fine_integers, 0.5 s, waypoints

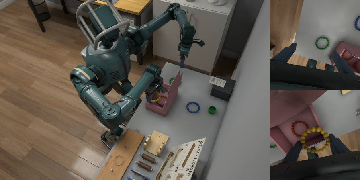R 352 3 120, 0 1 -100, -5 -100 -1, 80. L 363 307 166, 0 -1 -100, 30 -95 1, 104. Base. Camera 792 -619 1127, -43 46 -78, 78 62 -6
35247,294,12014,-31266,766,45,7981,36334,30678,16568,30979,4798,39,10378,0,0,0

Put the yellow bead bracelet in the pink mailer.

36943,6816,11030,-31203,-66,62,7700,36301,30688,16539,30965,4798,36,10378,-6,10,0
